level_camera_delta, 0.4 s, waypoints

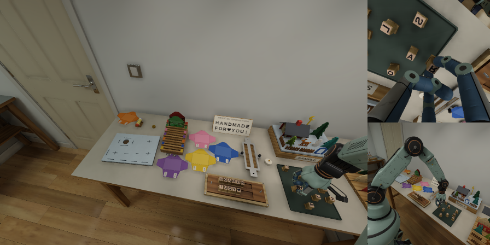R 527 655 248, 1 100 0, -99 1 15, 26, tips 0 29 102, 16 9 148, -14 8 147. Base. Head 11 44. Camera 737, 0 70 71, 100 0 0

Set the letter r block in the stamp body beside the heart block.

R353479496498499500485i493499498m506499497 B500500500
